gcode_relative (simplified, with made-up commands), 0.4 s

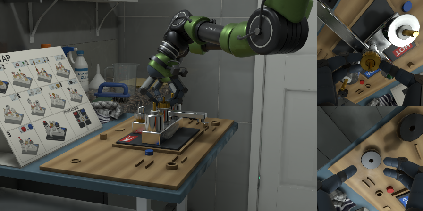R 565 -279 51, 0 0 -100, -86 51 0, 49, tips 0 -34 131, 12 33 132, -12 33 132. L 478 -5 111, -1 -1 -100, 75 66 -1, 28, tips 0 24 128, 12 -22 130, -12 -20 130. Base. Camera 52 1174 379, 34 -92 -21, -94 -35 0

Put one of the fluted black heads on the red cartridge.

T1 G91 G1 X0.0 Y-0.6 Z-0.2 A0.0 B0.0 C0.0 S49.5
T2 G91 G1 X0.2 Y-1.2 Z0.5 A-0.1 B0.0 C-41.7 S8.7
M100 (base) 0.2 -0.2 0.0
